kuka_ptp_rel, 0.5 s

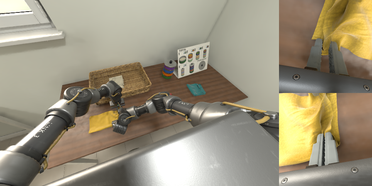R joints 47 1 -100 82 -43 -74 143, 445 32 20, 58 2 -82, 0 -100 -2, 2. L joints 69 -12 -123 41 -57 5 -29, 541 21 23, 0 3 -100, 0 100 3, 14. Torso joints 897. Base. Camera 120 -24 784, 56 -19 -81, -32 -95 0

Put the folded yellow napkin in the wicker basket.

R: GRIP(3.2)
L: PTP_REL {A1 2.05, A2 2.67, A3 1.91, A4 6.09, A5 -1.20, A6 -2.22, A7 1.88}
